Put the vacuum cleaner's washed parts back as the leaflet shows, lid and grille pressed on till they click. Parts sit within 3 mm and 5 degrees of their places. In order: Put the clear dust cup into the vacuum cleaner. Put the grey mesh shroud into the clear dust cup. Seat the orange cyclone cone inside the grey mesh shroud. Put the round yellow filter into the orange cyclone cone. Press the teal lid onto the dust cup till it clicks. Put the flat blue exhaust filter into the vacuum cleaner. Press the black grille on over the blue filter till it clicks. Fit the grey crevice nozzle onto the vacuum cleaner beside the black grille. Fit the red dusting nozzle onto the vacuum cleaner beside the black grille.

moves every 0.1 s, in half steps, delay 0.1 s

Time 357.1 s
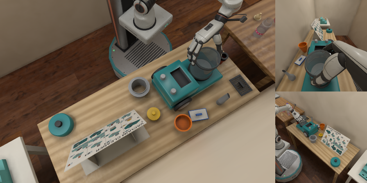C571 R588727380514584448404500473130t521493677i529648676m505641679r482642672l460641649e524650480

R499508498
R496508501
R496506501
R499502498
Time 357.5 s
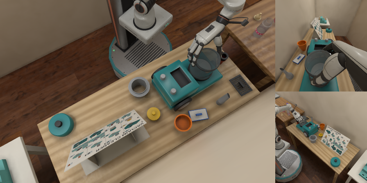C571 R588729380513585449404499473130t521493677i529648676m505641679r482642672l460641649e525651479

R501500496t500520503i500489503
R501500496
R498500499
R497500505496500499500
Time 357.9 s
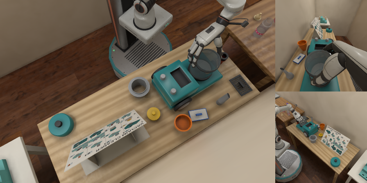C571 R589730379513585449404499473130t521493677i530648676m505641679r482642672l460641649e526651478

R496502509493500498500
R495504512493500498500
R494506510493500498500
R496508509493500498500
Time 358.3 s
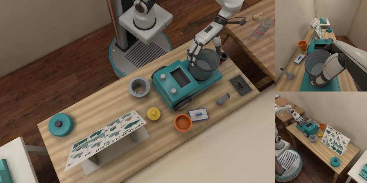C571 R588731381515583446404499473130t521493677i530648676m505641679r482642672l460641649e525650479

R496512507
R497510505
R498508501500500500500
R498502501
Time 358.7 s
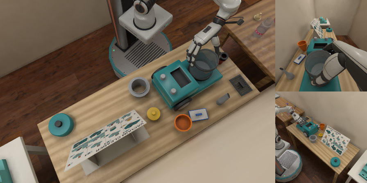C571 R588733382515581444404499473130t521493677i530648676m505641679r482642672l460641649e524650480

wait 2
R498500501t499517502i500491502m501490500
Rt500506501i500497501m500496500
Rt500499500i500501500m500501500
Rt500499500i500502499m500501500r500502500l500501499
Rt500499500i500501499m500502500r500503500l500502499
Rt500499500i500502498m500502500r500503500l500503498
